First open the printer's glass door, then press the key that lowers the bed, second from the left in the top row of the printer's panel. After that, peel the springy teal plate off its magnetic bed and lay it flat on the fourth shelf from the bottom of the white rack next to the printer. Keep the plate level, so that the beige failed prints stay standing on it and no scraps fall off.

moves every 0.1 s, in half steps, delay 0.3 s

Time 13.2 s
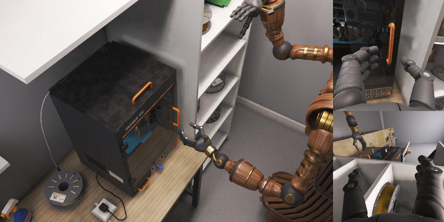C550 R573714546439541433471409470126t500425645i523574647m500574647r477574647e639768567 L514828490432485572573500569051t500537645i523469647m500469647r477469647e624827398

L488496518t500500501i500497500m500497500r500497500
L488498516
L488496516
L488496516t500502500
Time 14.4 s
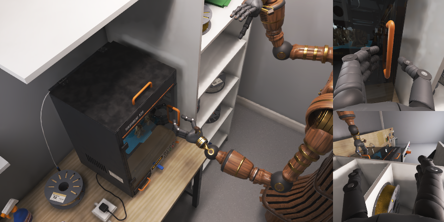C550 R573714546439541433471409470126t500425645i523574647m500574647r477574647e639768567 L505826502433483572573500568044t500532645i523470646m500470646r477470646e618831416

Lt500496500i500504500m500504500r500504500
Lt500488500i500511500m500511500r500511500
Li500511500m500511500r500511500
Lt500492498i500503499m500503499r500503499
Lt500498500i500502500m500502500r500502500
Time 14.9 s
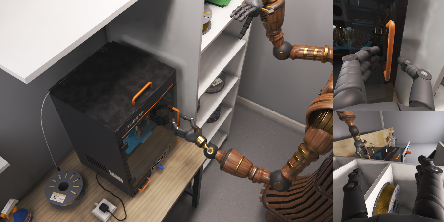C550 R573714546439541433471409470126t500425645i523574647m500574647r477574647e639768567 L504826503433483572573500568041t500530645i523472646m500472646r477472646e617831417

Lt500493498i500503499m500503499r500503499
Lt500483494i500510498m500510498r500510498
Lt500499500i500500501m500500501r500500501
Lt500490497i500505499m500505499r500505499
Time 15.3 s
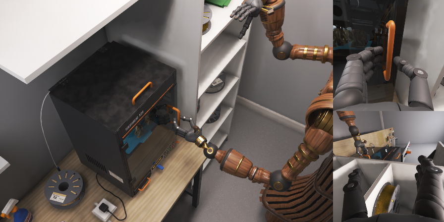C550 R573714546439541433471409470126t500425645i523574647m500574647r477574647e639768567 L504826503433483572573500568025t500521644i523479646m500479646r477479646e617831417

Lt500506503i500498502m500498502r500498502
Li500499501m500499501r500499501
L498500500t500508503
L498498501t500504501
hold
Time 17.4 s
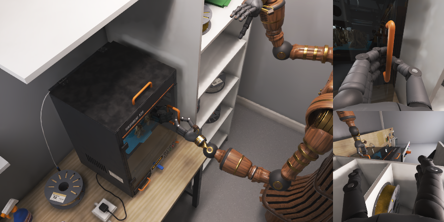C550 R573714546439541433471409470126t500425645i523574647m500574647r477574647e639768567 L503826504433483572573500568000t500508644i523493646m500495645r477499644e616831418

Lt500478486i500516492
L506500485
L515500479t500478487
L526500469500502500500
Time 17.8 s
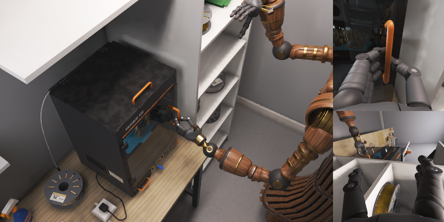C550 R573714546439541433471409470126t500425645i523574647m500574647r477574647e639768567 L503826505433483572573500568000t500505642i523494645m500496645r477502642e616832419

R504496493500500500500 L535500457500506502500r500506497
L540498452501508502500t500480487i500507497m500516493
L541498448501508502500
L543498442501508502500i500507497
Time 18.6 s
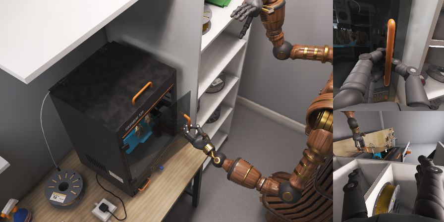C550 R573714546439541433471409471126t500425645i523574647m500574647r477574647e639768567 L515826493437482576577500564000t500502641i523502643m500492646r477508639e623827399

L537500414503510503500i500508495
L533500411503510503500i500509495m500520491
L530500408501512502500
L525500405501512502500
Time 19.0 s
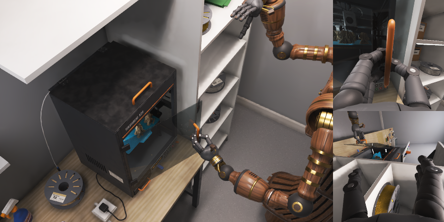C550 R573714546439541433471409470126t500425645i523574647m500574647r477574647e639768567 L526826476444480580582500557000t500501641i523502643m500491647r477508639e625814380

L521500404503512503500
L515500403503512503500i500509495r500498502e465412475
L511500404501512502500i500510494r500497503e462424487
R498500500 L505498411502510500500r500495504
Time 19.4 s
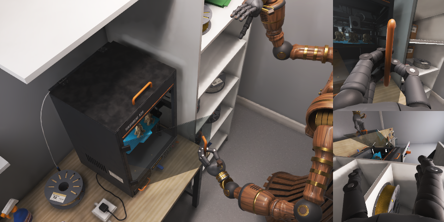C550 R573714545439541433471409470126t500425645i523574647m500574647r477574647e639768567 L533826456451479585586500550000t500500640i523502643m500491647r477510638e621792365

L502498420504508501500r500494505
L501498434503506503500
L499498451503504503500i500510494r500493506
L501498469504502501500t500490494i500505497m500511496r500497503
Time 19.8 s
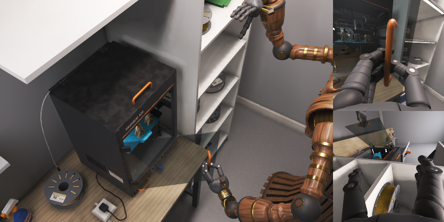C550 R573714546439541433471409470126t500425645i523574647m500574647r477574647e639769567 L536826436458479589591500542000t500500640i523503643m500490648r477512636e612773361

L501498486t500501500i500501500m500501500r500501500
Lt500502500i500499500m500499500r500499501
Lt500503500i500498500m500498500r500497501
Lt500503499i500496499m500497499r500495501
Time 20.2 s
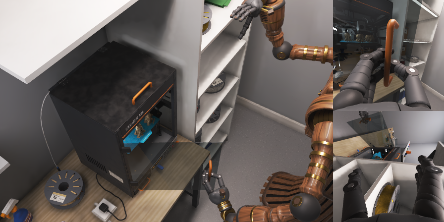C550 R573714545439541433471409470126t500425645i523574647m500574647r477574647e639769567 L536826425462479590592500539000t500500640i523503643m500490648r477512636e611772361

Lt500509502i500488501m500494499r500486505
L502500499t500520503i500475501m500487498r500468509
Lt500520504i500475502m500488499r500470509
Lt500518503i500484502r500476506
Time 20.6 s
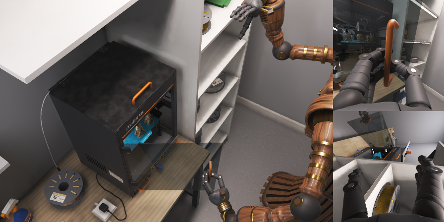C550 R573714545439541433471409470126t500425645i523574647m500574647r477574647e639769567 L536826425462478590592500539000t500503641i523500644m500487648r477510636e612773361

Lm500497500
hold
Lr500498501
L504500493r500499501
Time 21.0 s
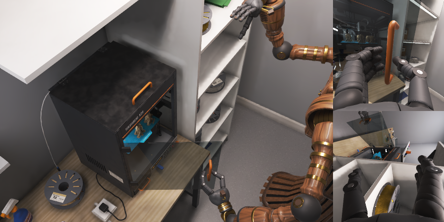C550 R573714545439541433471409470126t500425645i523574647m500574647r477574647e639769567 L536826425462477590592500539028t500521644i523476645m500475647r477481645e612773361

L509502481
L513506470
L518510459
L518510457
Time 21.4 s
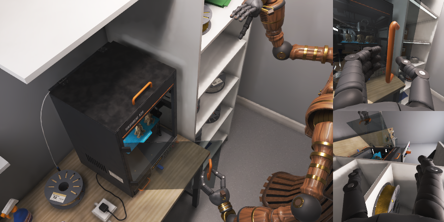C550 R573714545439541433471409470126t500425645i523574647m500574647r477574647e639769567 L536826424462477590592500539034t500526645i523475646m500475647r477475646e612773361

L517508465
L512506476
hold
hold
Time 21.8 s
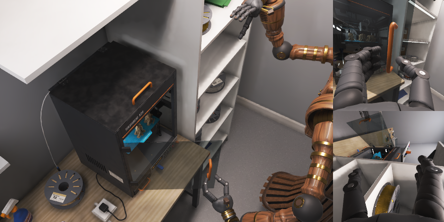C550 R573714545439541433471409470126t500425645i523574647m500574647r477574647e639769567 L539828416462477590592500539034t500526645i523475646m500475647r477475647e613772360

L500498500
hold
Lt500497501i500501501m500501501r500501501
Lt500481502i500505503m500500505r500500505
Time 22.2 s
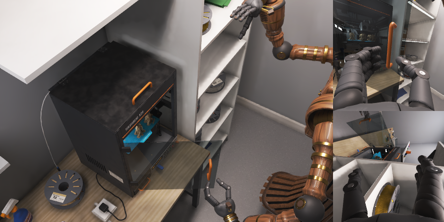C550 R573714545439541433471409470126t500425645i523574647m500574647r477574647e639769567 L541829413462477590592500539034t500526645i523475646m500475647r477475647e614773360

Lt500460499i500505508m500510507r500510507
Lt500444489i500513508m500515507r500515507
Lt500447482i500512505m500516504r500516504
Lt500463483
Li500505500m500517498
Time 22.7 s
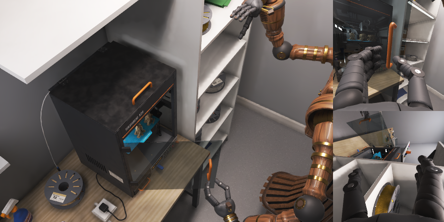C550 R573714545439541433471409470126t500425645i523574647m500574647r477574647e639769567 L541829413462477590592500539021t500513647i523477650m500475651r477475651e614773360

Lt500482487i500503499m500514498r500504499
Lt500494494i500511491m500526490r500508492
Lt500508499i500507477m500526474r500504476
Lt500519502i500501461m500519458r500497460
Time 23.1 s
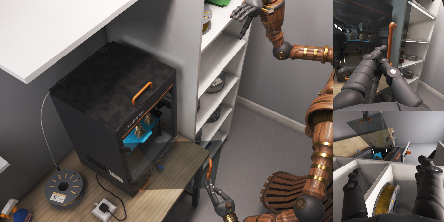C550 R573714545439541433471409470126t500425645i523574647m500574647r477574647e639769567 L541829413462477590592500539000t500480644i523487655m500470658r477490656e614773360

Lt500520501i500495462m500514457r500491465
Lt500517502i500490476m500514465
Lt500506499m500506481r500494493
Lt500506500m500500495r500496497
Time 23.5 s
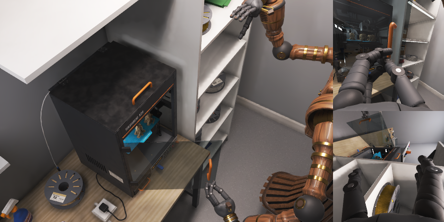C550 R573714545439541433471409470126t500425645i523574647m500574647r477574647e639769567 L541829413462477590592500539000t500482640i523500633m500473646r477500633e614773360

Lt500505501i500497499m500500498r500498496
L507502504t500504502m500501498
L520506511500496500500
L540512520501492502500t500500501m500501499
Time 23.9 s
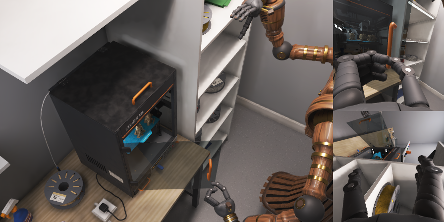C550 R573714545439541433471409470126t500425645i523574647m500574647r477574647e639769567 L541829413462477590592500539000t500498642i523490609m500486611r477490612e614773360

L564520532503488503500t500499501
L579526541504482501500
L583528547502480500500
L572524552500480502500m500501499
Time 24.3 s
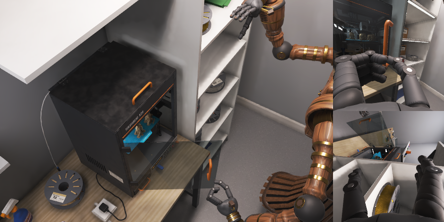C550 R573714545439541433471409470126t500425645i523574647m500574647r477574647e639769567 L545830415459476588591500542000t500502644i523489608m500487609r477489608e614771359

L548516557498478500500
L521510567497476497500
L498506576495472495500
L485502581493468494500
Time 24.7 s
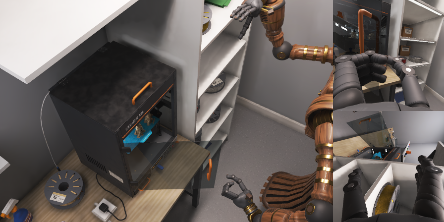C550 R573714545439541433471409470126t500425645i523574647m500574647r477574647e639769567 L562836425447474581583500555000t500501645i523489608m500488609r477489608e626775356

L481498582492468492500
L474498576492470492500
L460500563494472492500
L440502545497472495500
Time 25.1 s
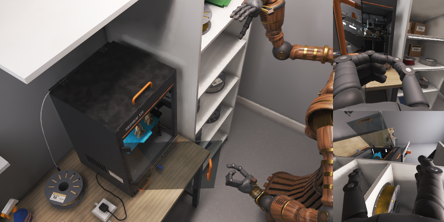C550 R573714545439541433471409470126t500425645i523574647m500574647r477574647e639769567 L563838441430478567569500572000t500501645i523489608m500488608r477489608e640787356

L417504528497474497500
L404504516499476498500
L401504509499478498500
L411506501499480498500
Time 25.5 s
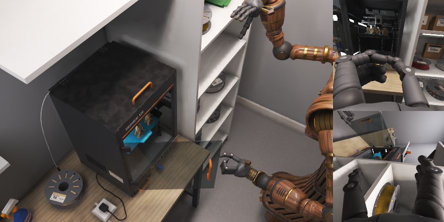C550 R573714545439541433471409470126t500425645i523574647m500574647r477574647e639769567 L553837455415484550551500586000t500501645i523489608m500488608r477489608e652808367

L432504492500484498500
L454502479500488498500
L474500461
L488500446
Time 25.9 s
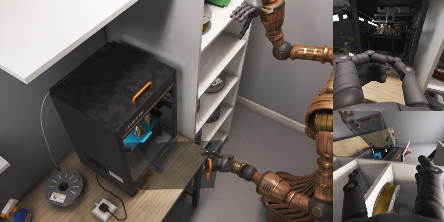C550 R573714545439541433471409470126t500425645i523574647m500574647r477574647e639769567 L532839457408485535536500593000t500501645i523489608m500488608r477489608e646821381

L496500437
L499500428500502500500
L495500417500504500500
L489502409500504500500
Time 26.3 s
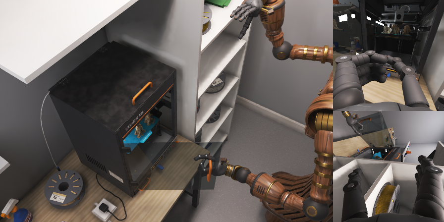C550 R573714546439541433471409470126t500425645i523574647m500574647r477574647e639769567 L525839449406486531531500595000t500501645i523489608m500488608r477489608e640818378

L483500406500504502500
L480500405500504502500
L473500407502504500500
L466500410502504500500
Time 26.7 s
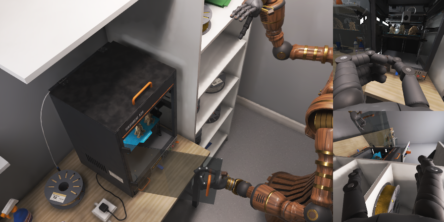C550 R573714545439541433471409470126t500425645i523574647m500574647r477574647e639769567 L524839432407486533534500594000t500501645i523489608m500488608r477489608e633800365

L462500411500504500500
L458498416500504500500
L456496424500504500500
L461496437
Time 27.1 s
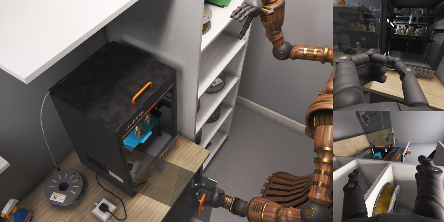C550 R573714545439541433471409470126t500425645i523574647m500574647r477574647e639769567 L518839411408486537538500593000t500501645i523489608m500489608r477489608e624786360

L470498454500502498500
L482498471
hold
hold
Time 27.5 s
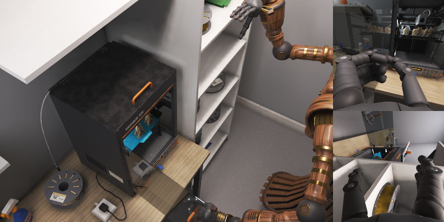C550 R573714545439541433471409470126t500425645i523574647m500574647r477574647e639769567 L508839395410486541541500591000t500501645i523489608m500489608r477489608e620785361

hold
L500500500
hold
hold
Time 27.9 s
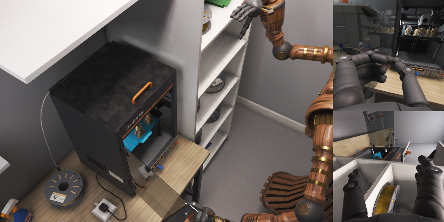C550 R573714545439541433471409470126t500425645i523574647m500574647r477574647e639769567 L506839391410487541542500591000t500501645i523489608m500489608r477489608e620786362

L513498513
L524500528498500501500
L526506539493504503500
L524512547489508504500
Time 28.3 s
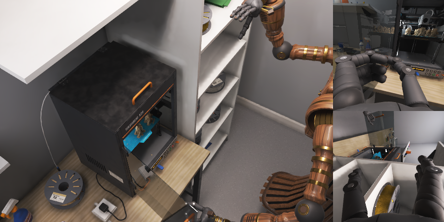C550 R573714545439541433471409470126t500425645i523574647m500574647r477574647e639769567 L506839391410487541541500591000t500501645i523489608m500489608r477489608e620786362

L518520556483514504500
L512526562478518505500
L510530568473520508500
L511532573471520510500
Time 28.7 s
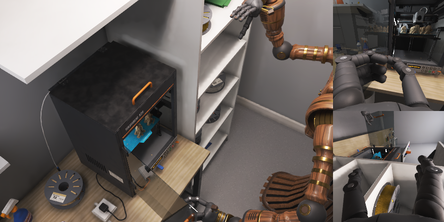C550 R573714545439541433471409470126t500425645i523574647m500574647r477574647e639769567 L511840399411487544544505590000t500501645i523489608m500489608r477489608e621786361

L511532575471518511500
L507532574472518512500
L503534575470516513500
L500536578468514513500
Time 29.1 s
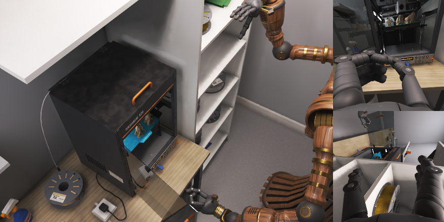C550 R573714545439541433471409470126t500425645i523574647m500574647r477574647e639769567 L514846412418491556554521582000t500501645i523489608m500489608r477489608e624795365

L498538580468510513500
L494538579470508515500
L492536578468506515500
L490536578468504515500
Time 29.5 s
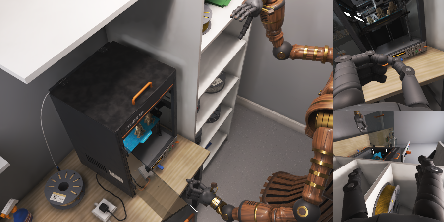C550 R573714545439541433471409470126t500425645i523574647m500574647r477574647e639769567 L515855432427498568559547566000t500501645i523489608m500489608r477489608e625807372

L488538577467504517500
L486538577468504515500
L486538577468504515500
L486538577468506515500
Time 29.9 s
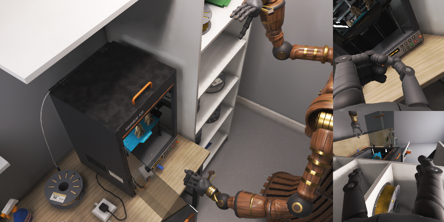C550 R573714545439541433471409470126t500425645i523574647m500574647r477574647e639769567 L513864449429506570555567550000t500501645i523489608m500489608r477489608e625818384

L482538576468506513500
L478534575471504511500
L472532567475504509500
L465528560482502506500
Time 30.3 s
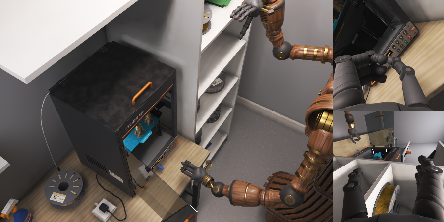C550 R573714545439541433471409470126t500425645i523574647m500574647r477574647e639769567 L510873466430514570546583530000t500501645i523489608m500489608r477489608e623828399

L459524552487500503500
L456522545490500500500
L463516536492500498500
L472510524
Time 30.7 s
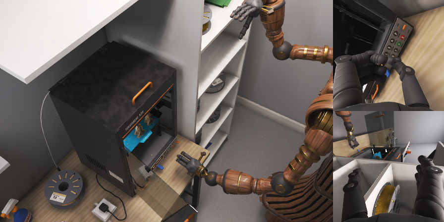C550 R573714545439541433471409470126t500425645i523574647m500574647r477574647e639769567 L503880482431521569540591513000t500501645i523489608m500489608r477489608e617832415

L485504511499498498500
hold
hold
hold
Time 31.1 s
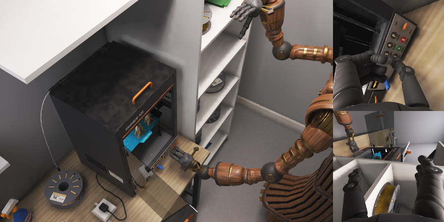C550 R573714546439541433471409470126t500425645i523574647m500574647r477574647e639769567 L495884490431525568540591508000t500501645i523489608m500489608r477489608e609830428

hold
hold
L498500501
L497502505500502500500
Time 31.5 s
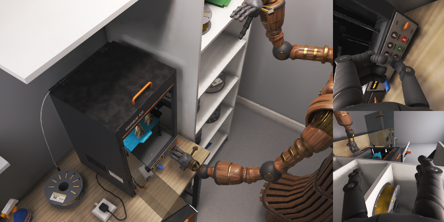C550 R573714545439541433471409470126t500425645i523574647m500574647r477574647e639769567 L495884490430526567541591508000t500501645i523489608m500489608r477489608e608830428

L496502507
L494502507
L490500508
L490500508
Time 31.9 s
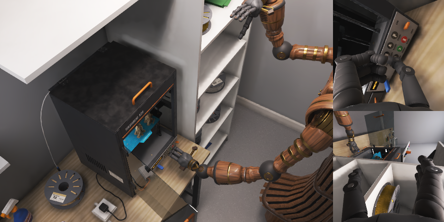C550 R573714545439541433471409470126t500425645i523574647m500574647r477574647e639769567 L494884491431526567541591508000t500501645i523489608m500489608r477489608e607830429

L492500506
L492498506
L493500504
L493498504
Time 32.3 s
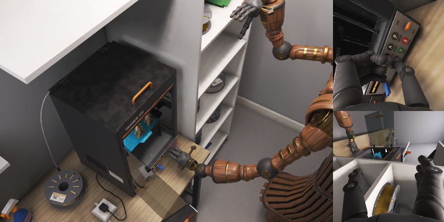C550 R573714545439541433471409470126t500425645i523574647m500574647r477574647e639769567 L492885492431526568541591508000t500501645i523489608m500489608r477489608e605828432

L500500500t500500501
L500498500
Lt500500501
Lt500500501
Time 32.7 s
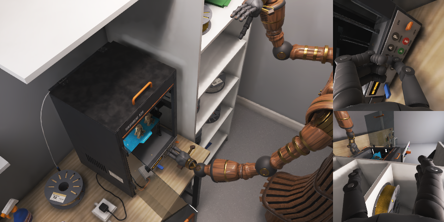C550 R573714545439541433471409470126t500425645i523574647m500574647r477574647e639769567 L491885493431526568541591508000t500500644i523489608m500489608r477489608e603828434

hold
hold
L513498489
L528496478
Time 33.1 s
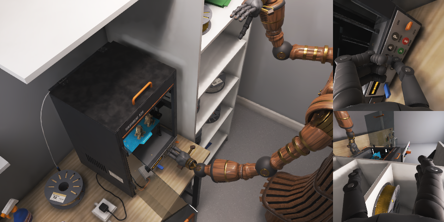C550 R573714545439541433471409470126t500425645i523574647m500574647r477574647e639769567 L492885493431526568541591508000t500500645i523489608m500489608r477489608e604828433

L530492468498500501500
L523480464495502503500
L503466462492502506500
L484458465492502508500
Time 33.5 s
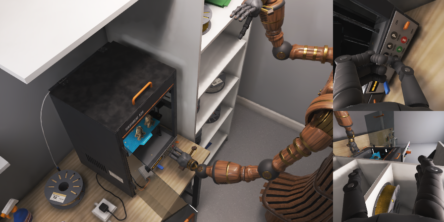C550 R572714546439541433471409470126t500425645i523574647m500574647r477574647e639769567 L494885491431526568541591507000t500500645i523489608m500489608r477489608e608830429

L471454466489502510500
L469452466487504509500
L469450466489504510500
L470450464489502510500
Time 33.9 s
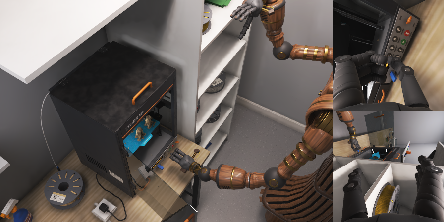C550 R573714545439541433471409470126t500425645i523574647m500574647r477574647e639769567 L495878483431526567537593502000t500500646i523489608m500489608r477489608e611830419

L471450464488502507500
L471450466488502507500
L469450466489502510500
L471452466489502510500
